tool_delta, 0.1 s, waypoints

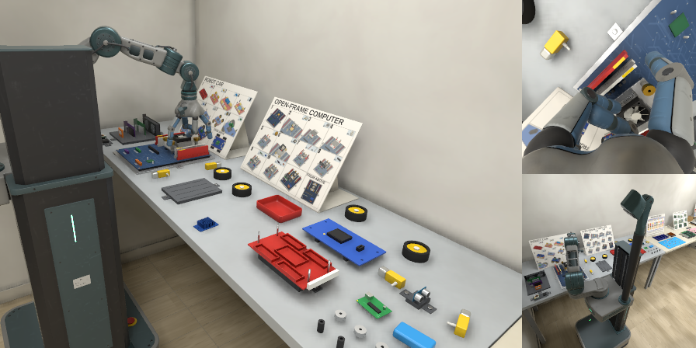R -255 473 1459, 1 100 1, -60 0 80, 0, tips 0 15 138, 87 0 158, 0 -20 98, -87 0 157. Base. Camera 558, 2 39 92, 100 -5 0

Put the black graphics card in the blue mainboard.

R500500491500500501500t500504497i500500500m500497499r501500501 B501500499
